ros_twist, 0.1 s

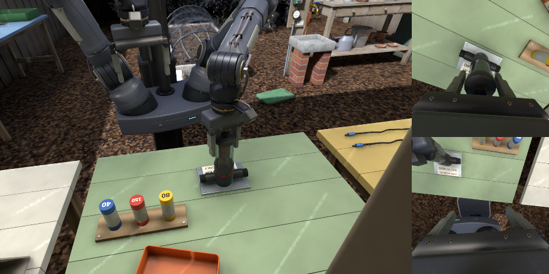R 376 -123 320, 0 0 -100, 0 -100 0, 110. L 538 35 140, 0 0 -100, 13 -99 0, 63. Base. Camera 1003 -191 559, -75 28 -60, 37 93 -2

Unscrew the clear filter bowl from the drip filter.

right_twist: {linear: {x: 0.000, y: 0.000, z: 0.000}, angular: {x: 0.00, y: 0.00, z: 0.00}}
right_gripper: {position: 0.110}
left_twist: {linear: {x: 0.001, y: 0.007, z: 0.002}, angular: {x: -0.07, y: -0.01, z: -1.92}}
left_gripper: {position: 0.063}
cmd_vel: {linear: {x: 0.000, y: 0.000}, angular: {z: 0.00}}
